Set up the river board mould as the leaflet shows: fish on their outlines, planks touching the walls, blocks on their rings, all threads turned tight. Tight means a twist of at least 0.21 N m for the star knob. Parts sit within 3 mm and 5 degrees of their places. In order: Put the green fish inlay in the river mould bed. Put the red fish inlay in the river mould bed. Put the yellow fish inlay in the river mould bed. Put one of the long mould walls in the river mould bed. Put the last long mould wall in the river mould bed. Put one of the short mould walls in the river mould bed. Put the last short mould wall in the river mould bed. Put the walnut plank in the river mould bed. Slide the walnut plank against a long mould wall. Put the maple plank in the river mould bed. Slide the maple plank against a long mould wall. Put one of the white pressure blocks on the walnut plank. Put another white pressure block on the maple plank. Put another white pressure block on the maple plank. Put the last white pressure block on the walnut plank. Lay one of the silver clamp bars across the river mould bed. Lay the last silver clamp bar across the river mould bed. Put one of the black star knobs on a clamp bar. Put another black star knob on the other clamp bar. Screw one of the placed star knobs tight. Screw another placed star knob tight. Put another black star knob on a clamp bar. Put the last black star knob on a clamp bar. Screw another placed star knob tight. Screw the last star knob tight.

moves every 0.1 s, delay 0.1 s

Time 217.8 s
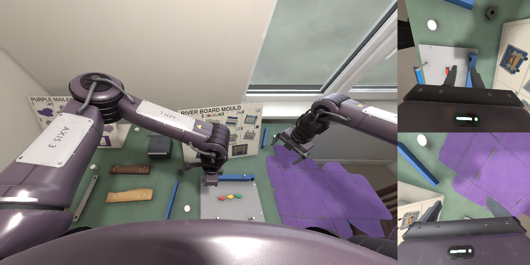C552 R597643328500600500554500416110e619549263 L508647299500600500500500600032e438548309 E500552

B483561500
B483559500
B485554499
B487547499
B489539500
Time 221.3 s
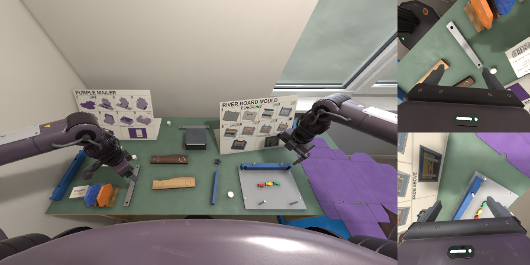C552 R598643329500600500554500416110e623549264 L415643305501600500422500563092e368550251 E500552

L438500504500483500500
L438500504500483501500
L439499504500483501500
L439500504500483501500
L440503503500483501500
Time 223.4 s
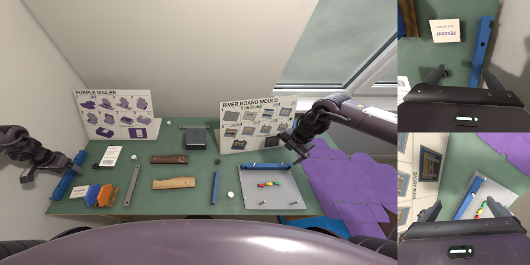C552 R598643329500600500554500416110e624549264 L342659310500600500400500498092e368554249 E500552

hold
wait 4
L497501501500501500500
L495505504
L495507505500501500500
L496509504
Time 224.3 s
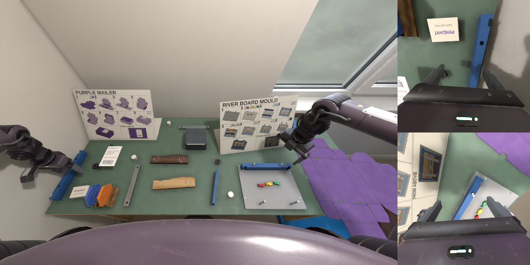C552 R598643329500600500554500416110e624549264 L341660311500600500400500499092e368555252 E500552

L498513500
L500517499
L500518499
L501517500
L501511499
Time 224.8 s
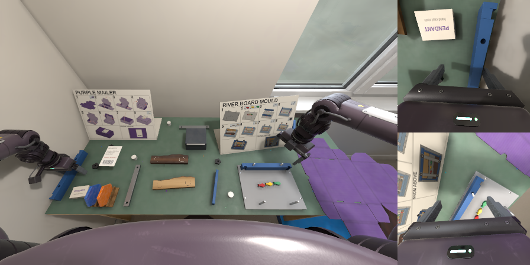C552 R598643329500600500554500416110e624549264 L340669312500600500400500500092e370558257 E500552

L501505499
hold
hold
L500499499500500500460
L500499499500500500460
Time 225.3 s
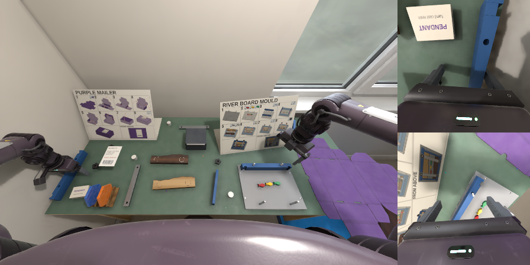C552 R598643329500600500554500416110e624549264 L340672312500600500400500500092e370559258 E500552

L501499499500500500460
hold
hold
L500499499500500501460
L501499499500500500460
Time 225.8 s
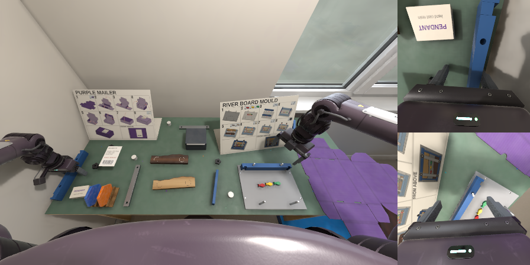C552 R598643329500600500554500416110e624549264 L340672312500600500400500500057e370559258 E500552

L501499499500500500460
L501499499500500500460
L501499499500500500460
L501499499500500500466
hold
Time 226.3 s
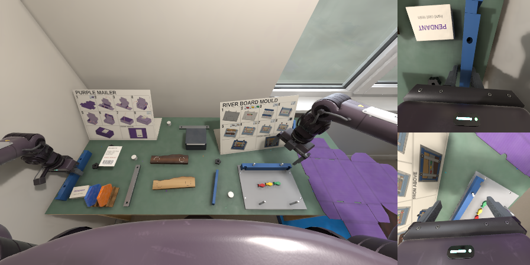C552 R598643329500600500554500416110e624549264 L340672312500600500400500499021e370559258 E500552

hold
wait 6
L501495499
L501488499
L501474499
L500462499
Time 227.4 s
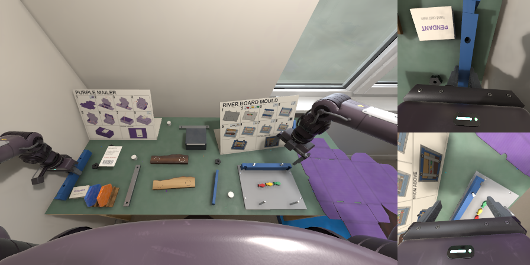C552 R598643328500600500554500416110e624549264 L340666312500600500400500500021e369557255 E500552

L501456499
L501454499
L501456499
L501460499
L501471499
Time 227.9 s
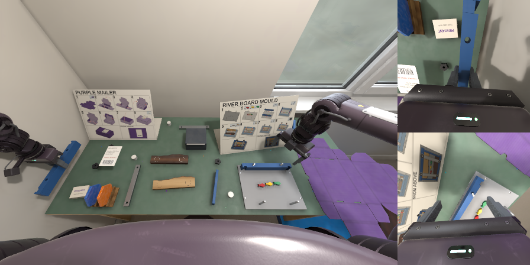C552 R598643329500600500554500416110e624549264 L340643312500600500400500500021e367552247 E500552

L500484499
L501493500
hold
L501498499
hold
hold
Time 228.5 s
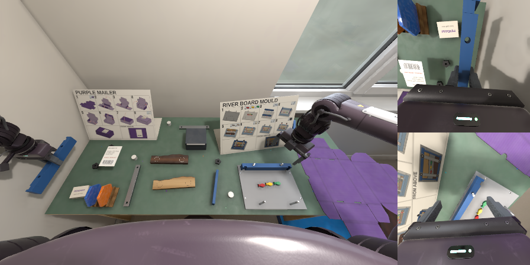C552 R598643329500600500554500416110e624549264 L340639312500600500400500499021e367552246 E500552

hold
B500497500
B499489500
B498478500
B497466500
B496456500
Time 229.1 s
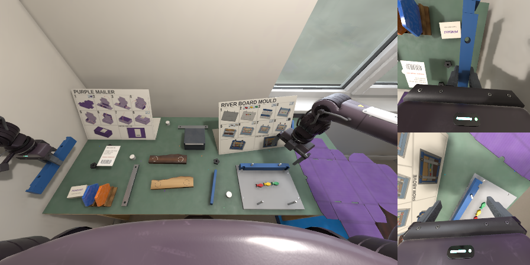C552 R600643328501600500554500416110e628549263 L341640312501600500400501499021e372552245 E500552

B495448500
B495442500
B494438500
B494436500
B494437500
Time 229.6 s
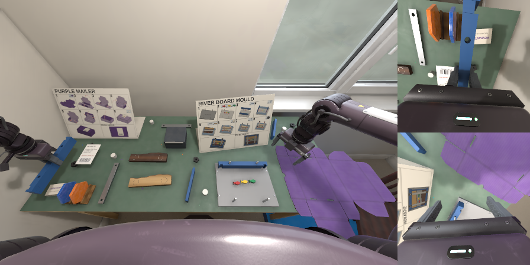C552 R599643328500600500554500416110e627549263 L340639312500600500400500499021e371552246 E500552

B495439500
B495444500
B496451500
B496460500
B497470500
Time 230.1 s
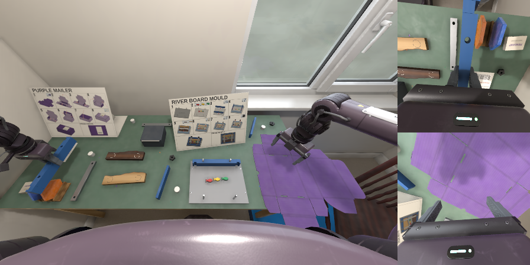C552 R598643329500600500554500416110e624549264 L339639312500600500400500499021e368552246 E500552

B498482500
B500493500
hold
hold
hold
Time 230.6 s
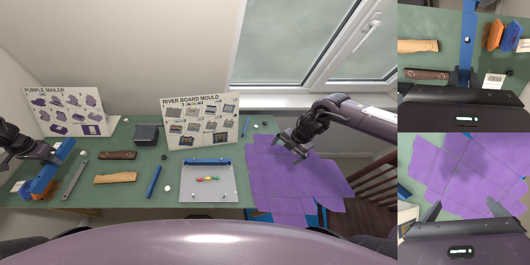C552 R598643329500600500554500416110e623549264 L339639312500600500400500499021e367552246 E500552

hold
hold
hold
hold
hold
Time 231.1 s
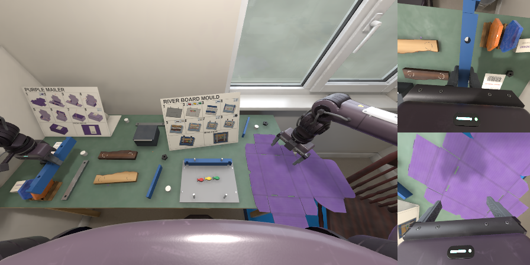C552 R598643329500600500554500416110e623549264 L340639312500600500400500499021e367552246 E500552

hold
L505498498500501500500
L512498497500503500500
L526498495501507500500
L540498492501510500500
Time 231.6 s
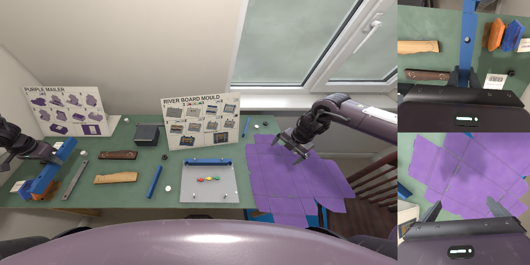C552 R598643328500600500554500416110e624549264 L343639311500600500400500503021e367552243 E500552

L553498490500513500500
L560498489500516500500
L563498489500517500500
L563499488499516499500
L563499488499516499500
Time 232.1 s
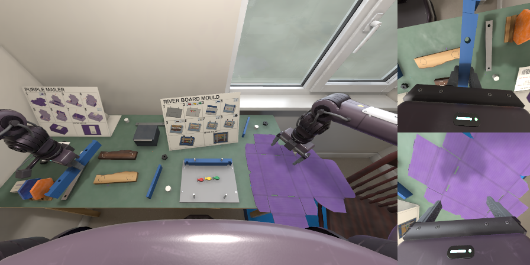C552 R598643329500600500554500416110e624549264 L373639307499600501405499530021e366553236 E500552

L563499489500517499500
L563499488500517499500
L563499488500517500500
L562499489500516500500
Re499500501 L562499489500516499500e507495542
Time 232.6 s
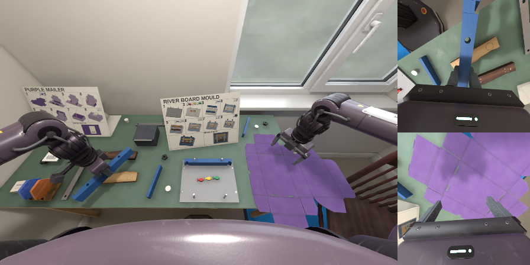C552 R598643329500600500554500416110e623549264 L408639301499600501419499559021e367553245 E500552

L563499489500517499500e511493550
Re499500501 L562499489500517500500e518494557
L563499488499516499500e528492563
L563498489500516499500e538484566
L562499489500517500500e547482566
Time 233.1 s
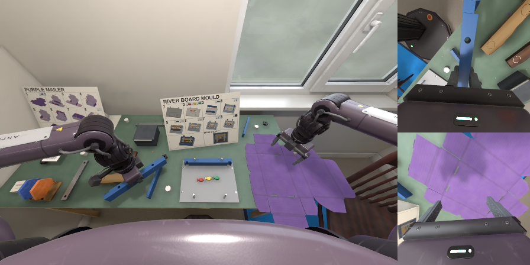C552 R598643329500600500554500416110e623549264 L442639295500600500441500581021e379547277 E500552

L560499488500517500500e557489560
L562499488500516499500e566486553
L563499488500516499500e571487545
L562499489500517500500e571495535
L561501489500517499500e569503524
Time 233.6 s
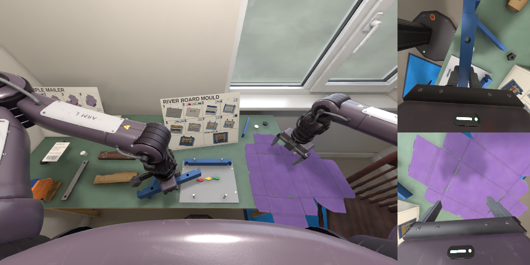C552 R598644328500600500554500416110e623549264 L476639290499600500469500595021e415542304 E500552

L559509489500516499500e565509517
L555517489500515499500e563515510
L544523491500512499500e552516504
L532524494500509499500e538517500
L519516497501505499500
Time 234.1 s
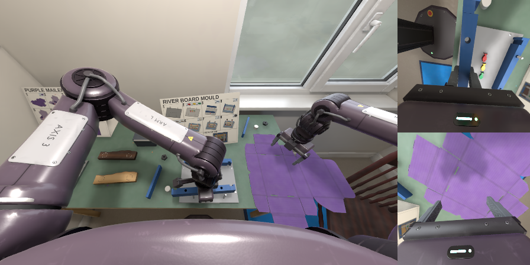C552 R598644328500600500554500416110e622549264 L505648285500600500496500600021e445549310 E500552

L508508498501502499500
hold
L499500499500501500500
hold
hold
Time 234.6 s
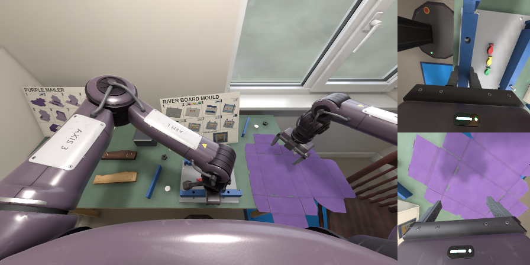C552 R598643328500600500554500416110e623549264 L509651284500600500500500600021e448550310 E500552

hold
hold
L498499499
L497499499
hold
hold
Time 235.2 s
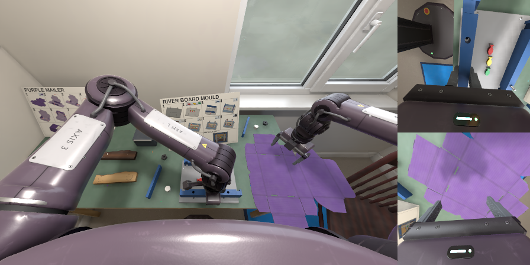C552 R598643328500600500554500416110e623549264 L509651284500600500500500600021e448550310 E500552

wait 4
L499500500
L498502500
L498504499
L499504499
L499504499
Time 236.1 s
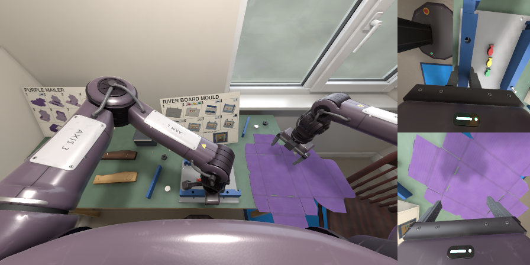C552 R598643328500600500554500416110e623549264 L508653285500600500500500600021e448551310 E500552

L499503499
L499502499
L499500499
hold
hold
L499506499
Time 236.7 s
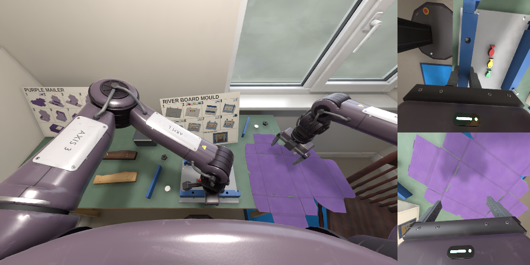C552 R598643328500600500554500416110e623549264 L508654285500600500500500600021e448552310 E500552

L499515499
L499519499
L499520499
L500520499
L499519498
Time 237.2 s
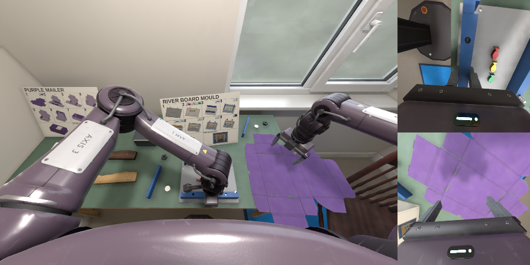C552 R598643328500600500554500416110e623549264 L508664285500600500500500600021e450559309 E500552

L499513499
L499505499
L499501499
hold
hold
L499501499500500500510
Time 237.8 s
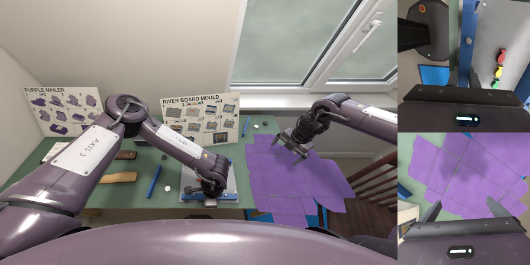C552 R598643328500600500554500416110e623549264 L509668285500600500500500600021e450561309 E500552

hold
hold
hold
hold
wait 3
L499495500
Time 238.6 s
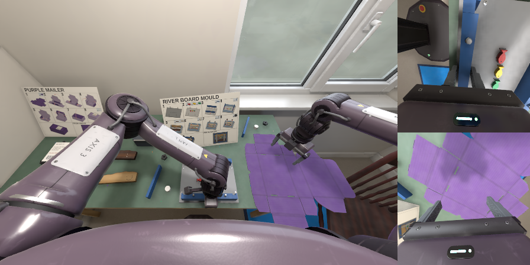C552 R598643328500600500554500416110e623549264 L508669285500600500500500600031e450561309 E500552

L499489500e500491501
L498478499e497484502
L495466500500499500500e490478503
L484459505500497500500e478474503
L472459510500495500500e465473501
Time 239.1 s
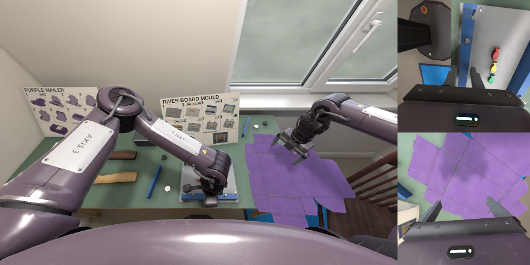C552 R598644328500600500554500416110e622549264 L507658285500600500499500600031e444552310 E500552

L458465515500493500500e449474498
L447472519500491500500e438478492
L443484521500490500500e436484486
L442495520499490500500e438492480
L442499521499490500500e442495475
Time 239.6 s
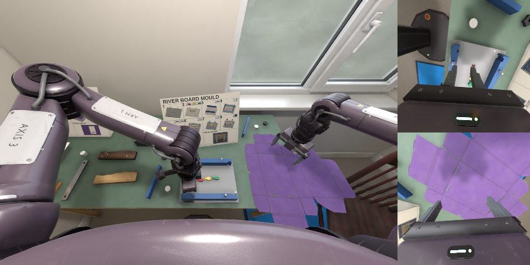C552 R598643328500600500554500416110e623549264 L482643295500600500483500599031e412541304 E500552

L442499521500490501500
L442500521500490501500
L442500521500490500500
L442500521501490500500
L442500521501490501500e468501464
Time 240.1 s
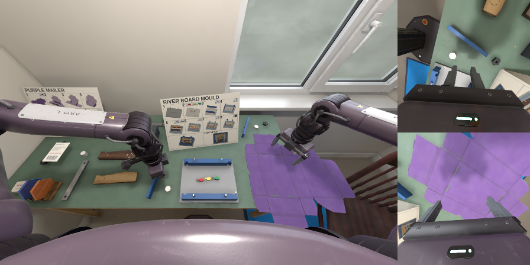C552 R598644328500600500554500416110e623549264 L450643307501600500464501593031e385542284 E500552

L442499521500490501500e475501467
L442499521500490500500e479503469
L442499521500489500500
L443500521500490500500
L445500520500491501500
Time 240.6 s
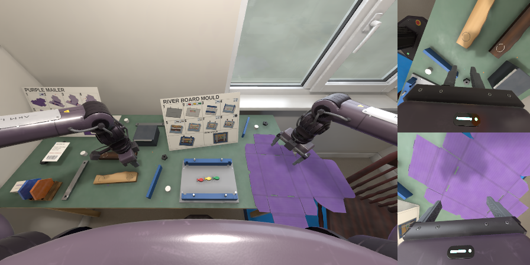C552 R598643329500600500554500416110e623549264 L418643319501600500447501585031e373544267 E500552

L449499519500491501500
L459499515501492501500
L471499511501494501500
L483499506
L492499502500499500500
